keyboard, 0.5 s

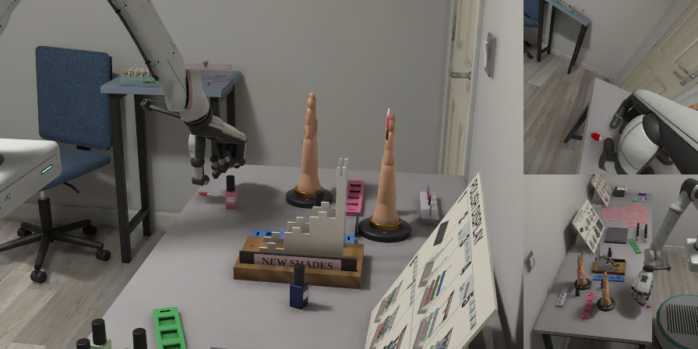R -124 591 1629, -2 100 3, 51 -1 86, 11, tips 24 43 155, 25 90 156, 9 62 106, -14 57 93, -30 56 85. Base. Camera 627, 0 33 94, 100 1 0

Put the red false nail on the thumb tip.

> d5 f4 s6 l1 x1
